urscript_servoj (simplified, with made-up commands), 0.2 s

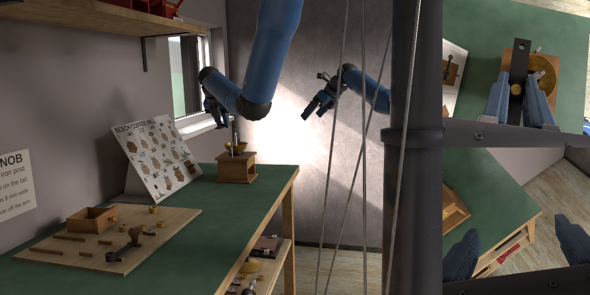R joints 0 10 106 18 -74 156, 623 -148 1041, 64 30 -71, 42 -91 0, 94. L joints 9 24 88 23 -85 139, 670 216 1032, 47 -33 -82, -58 -81 -1, 21. Torso joints 785. Base. Camera -799 655 1219, 94 -27 -18, -29 -96 -6
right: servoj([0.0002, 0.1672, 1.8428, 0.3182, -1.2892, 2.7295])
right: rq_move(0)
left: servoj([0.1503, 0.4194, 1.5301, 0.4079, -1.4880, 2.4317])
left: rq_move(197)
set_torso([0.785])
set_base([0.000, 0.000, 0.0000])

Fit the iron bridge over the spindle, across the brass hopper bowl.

left: servoj([0.1043, 0.4132, 1.5386, 0.3862, -1.4727, 2.4711])
left: rq_move(255)
set_base([0.000, 0.000, -0.0002])
